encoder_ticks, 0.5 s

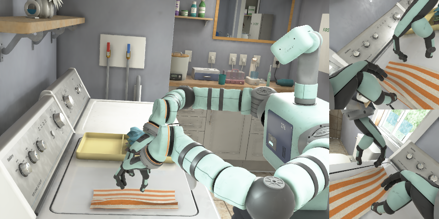R joints 84 40 -68 98 83 -74 81, 522 19 67, -9 18 -98, 92 39 -1, 42, tips 13 12 105, 18 66 105, 4 67 105. L joints 70 58 -56 105 85 -70 65, 544 116 67, -3 -19 -98, -93 36 -4, 42, tips 13 -12 104, 18 -67 105, 4 -67 105. Torso joints 269. Base. Camera 577 1002 529, -11 -96 -26, -99 9 8
3006,2508,1279,3168,2995,1212,2972,42,13,12,105,18,66,105,4,67,105,2848,2704,1416,3237,3018,1246,2790,42,13,-12,104,18,-67,105,4,-67,105,269,0,0,2048

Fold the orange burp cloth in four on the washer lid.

2966,2479,1253,3161,2868,1199,3148,42,13,12,105,18,66,105,4,67,105,2805,2691,1391,3282,2899,1225,3001,42,13,-12,104,18,-66,105,4,-67,105,268,0,0,2048
